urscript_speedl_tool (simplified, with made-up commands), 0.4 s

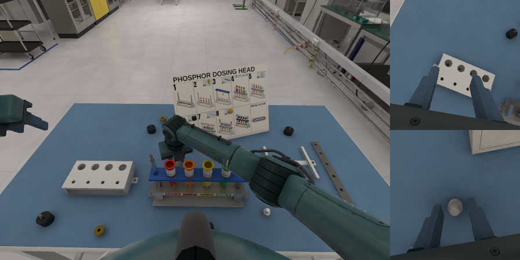R -72 580 423, -7 99 16, 95 1 32, 34. L -399 306 323, -8 86 51, 99 -1 16, 45. Base. Head 0 45. Camera 610, 0 70 71, 100 0 0

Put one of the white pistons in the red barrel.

right: speedl(in_tool([0.000, 0.000, 0.000, 0.00, 0.00, 0.00]), a=5)
right: rq_move(255)
left: speedl(in_tool([0.000, 0.000, 0.000, 0.00, 0.00, 0.00]), a=5)
left: rq_move(152)
set_base([0.000, 0.000, 0.000])
set_head([0.00, 0.00])
